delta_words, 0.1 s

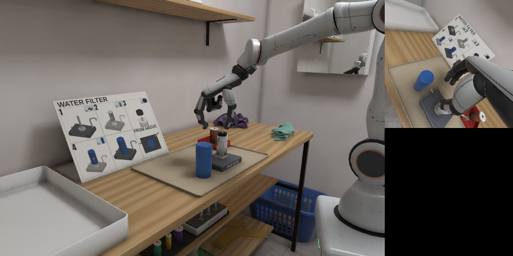R 91 238 996, 1 100 1, -98 1 17, 57, tips 22 27 177, 34 105 178, 9 105 178, -15 58 85, -32 58 77. Base. Camera 1240, 0 25 97, 100 -2 0

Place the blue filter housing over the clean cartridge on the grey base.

R left 27 near 38 tipaway 0 open 28t500485500i499514500m500514500r500499504l502498506 B500500500
